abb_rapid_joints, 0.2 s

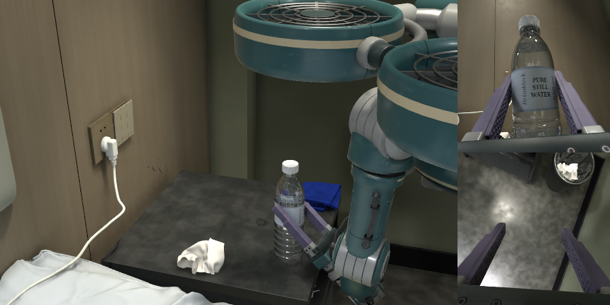R joints -36 70 39 126 86 -78 141, 276 -307 653, 30 28 -91, 86 -49 13, 80. L joints 3 6 -55 48 -117 -110 -47, 292 191 622, 67 39 63, 50 -87 0, 56. Torso joints 272. Camera -545 724 1199, 81 -40 -42, -45 -90 -2
T_ROB_R: MoveAbsJ [-35.7,69.8,39.0,125.9,85.9,-78.3,140.6], vmax, fine, tool0;
T_ROB_R: g_MoveTo 80.0;
T_ROB_L: MoveAbsJ [2.7,6.2,-54.9,47.9,-117.5,-110.2,-47.5], vmax, fine, tool0;
T_ROB_L: g_MoveTo 55.8;
Set_torso [272.4];

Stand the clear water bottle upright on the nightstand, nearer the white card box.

T_ROB_L: MoveAbsJ [2.7,6.3,-54.9,48.0,-117.4,-110.1,-47.5], vmax, fine, tool0;
T_ROB_L: g_MoveTo 79.1;
